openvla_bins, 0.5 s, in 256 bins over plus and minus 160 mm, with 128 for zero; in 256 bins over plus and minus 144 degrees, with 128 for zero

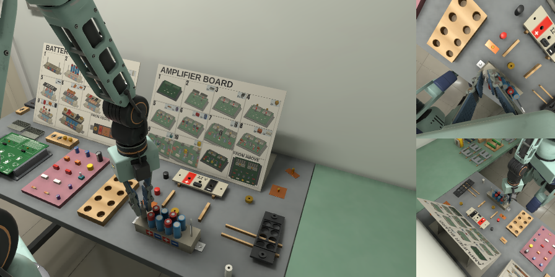R -164 166 778, -1 80 59, 84 -31 44, 15. Base. Camera 675, 2 -80 -59

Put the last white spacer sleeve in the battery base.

128 130 129 128 128 128 55 128 128 128
